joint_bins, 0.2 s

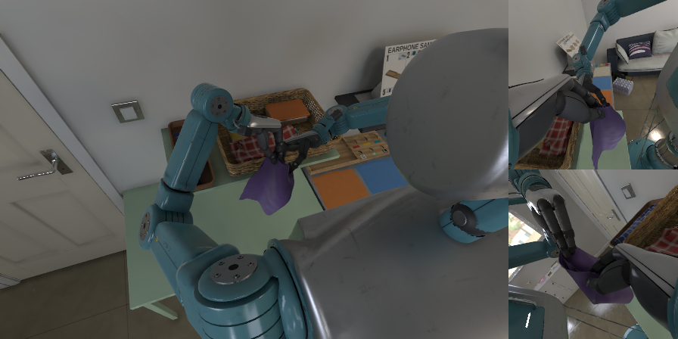R joints 83 34 -116 92 -3 44 161, 326 3 531, -81 56 -18, 58 77 -26, 0, tips 16 45 122, 20 58 125, 4 56 124. L joints 43 22 -29 113 83 -98 10, 336 50 593, -42 -20 -88, -43 90 0, 0, tips 19 -38 126, 22 -52 126, 8 -48 126. Torso joints 607. Base. Camera -12 260 1095, 53 -24 -81, -33 -94 6

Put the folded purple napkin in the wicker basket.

130 130 127 132 127 123 128 1 128 128 128 128 128 128 128 128 128 126 129 129 130 126 130 131 0 128 128 128 128 128 128 128 128 128 128 128 128 128
